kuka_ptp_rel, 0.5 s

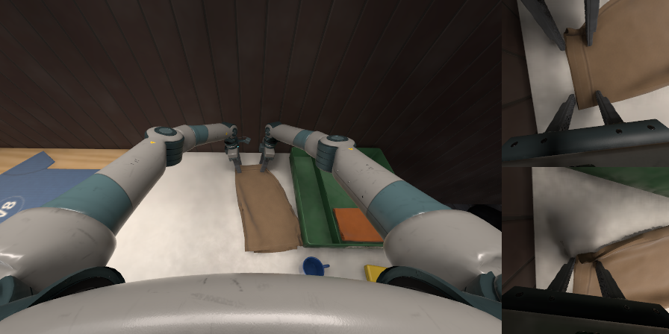R joints 63 7 -93 38 91 -66 -62, 698 -66 19, -11 17 -98, -99 -3 11, 52. L joints 68 6 -108 40 -77 61 -58, 692 66 19, -12 -15 -98, -99 -1 12, 52. Torso joints 879. Base. Head 0 54. Camera 131 0 814, 58 0 -82, 0 -100 0

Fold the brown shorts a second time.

R: PTP_REL {A1 -0.24, A2 -0.45, A3 0.14, A4 -1.04, A5 0.03, A6 0.07, A7 -0.61}
L: PTP_REL {A1 -0.36, A2 -0.44, A3 0.13, A4 -1.09, A5 0.12, A6 0.05, A7 -0.67}
